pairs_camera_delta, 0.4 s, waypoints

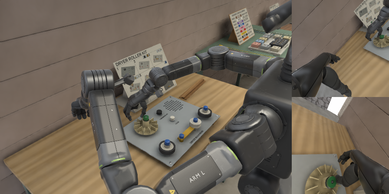R -44 94 1132, 0 85 53, -98 10 -16, 42, tips 10 22 123, 24 78 125, 6 78 125, -10 40 66, -21 39 59. L -165 84 762, 1 85 53, 58 42 -70, 96, tips 15 12 123, 21 -106 124, 4 -106 125, -13 -107 122, -28 -104 102. Base. Camera 774, -1 -85 -52

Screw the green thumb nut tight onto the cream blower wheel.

R: position x=+4 y=+0 z=+3 rotation rx=+0.0 ry=+0.2 rz=+0.0 grip=+15 thumb thumb_x=+4 thumb_y=-15 thumb_z=+1 index index_x=+0 index_y=+0 index_z=+0 middle middle_x=+0 middle_y=+0 middle_z=+0 ring ring_x=+0 ring_y=+0 ring_z=-1 little little_x=+1 little_y=+0 little_z=+0 | L: position x=+1 y=+0 z=-1 rotation rx=+0.1 ry=-0.3 rz=+0.1 | base forward=+0 left=+0 turn_left=+0.0
